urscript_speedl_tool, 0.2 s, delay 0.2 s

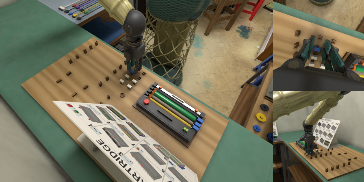R -4 533 468, 0 100 0, 78 0 -63, 32. Camera 585, 1 85 52, 100 -1 0

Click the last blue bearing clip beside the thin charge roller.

speedl(in_tool([0.000, -0.002, 0.010, 0.00, 0.00, 0.00]), a=5)
rq_move(182)
